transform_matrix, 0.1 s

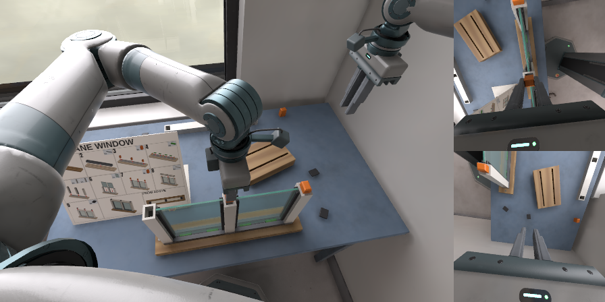R 658 -198 376, 0 0 -100, 92 39 0, 20. L 358 68 320, 0 0 -100, -92 -40 0, 26. Base. Head 14 54. Camera 128 17 805, 57 14 -81, 24 -97 0
right matrix: -0.394 0.919 -0.002 0.658 0.919 0.394 0.000 -0.198 0.000 -0.002 -1.000 0.376; gripper: 0.020
left matrix: 0.395 -0.919 0.001 0.358 -0.919 -0.395 0.001 0.068 0.000 -0.001 -1.000 0.320; gripper: 0.026
base: 0.000 0.000 0.000
head: 0.244 0.942

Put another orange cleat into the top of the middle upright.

right matrix: -0.394 0.919 -0.002 0.658 0.919 0.394 0.000 -0.198 0.001 -0.001 -1.000 0.377
left matrix: 0.395 -0.919 0.001 0.358 -0.919 -0.395 0.001 0.067 0.000 -0.001 -1.000 0.317; gripper: 0.000
